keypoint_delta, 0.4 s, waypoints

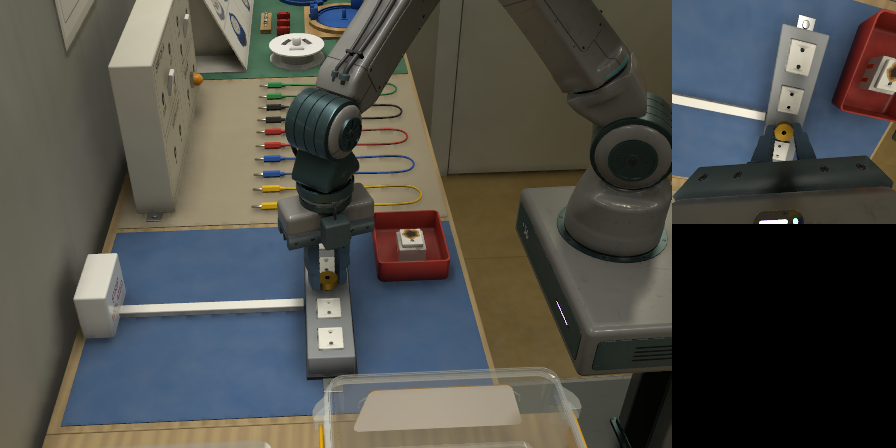R -18 665 783, 0 100 0, 94 0 34, 25. Base. Camera 718, -1 60 80, 100 1 0

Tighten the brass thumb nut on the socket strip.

R499500499527500527477500477 B500500500
